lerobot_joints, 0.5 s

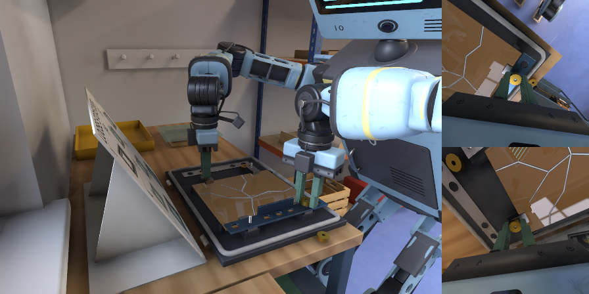R joints 140 31 -111 93 -75 78 73, 554 -160 57, -1 0 -100, 26 97 0, 22. L joints 138 26 -100 118 99 -81 -69, 414 69 62, 0 1 -100, -36 93 0, 22. Torso joints 311. Base. Camera 806 459 372, -40 -85 -35, -90 43 1
{"right_j1.pos": 140.4, "right_j2.pos": 31.2, "right_j3.pos": -110.7, "right_j4.pos": 93.1, "right_j5.pos": -75.2, "right_j6.pos": 78.0, "right_j7.pos": 72.5, "right_grip.pos": 20, "left_j1.pos": 137.6, "left_j2.pos": 26.0, "left_j3.pos": -100.4, "left_j4.pos": 118.1, "left_j5.pos": 99.3, "left_j6.pos": -80.9, "left_j7.pos": -68.9, "left_grip.pos": 20, "t1.pos": 310.6, "forward.pos": 0.0, "left.pos": 0.0, "turn_left.pos": 0.0}

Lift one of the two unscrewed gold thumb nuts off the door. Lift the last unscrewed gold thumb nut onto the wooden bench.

{"right_j1.pos": 137.5, "right_j2.pos": 32.3, "right_j3.pos": -106.1, "right_j4.pos": 93.1, "right_j5.pos": -77.8, "right_j6.pos": 80.9, "right_j7.pos": 8.0, "right_grip.pos": 0, "left_j1.pos": 141.3, "left_j2.pos": 25.5, "left_j3.pos": -103.9, "left_j4.pos": 118.3, "left_j5.pos": 101.2, "left_j6.pos": -77.5, "left_j7.pos": -3.7, "left_grip.pos": 0, "t1.pos": 310.6, "forward.pos": 0.1, "left.pos": 0.0, "turn_left.pos": 0.0}
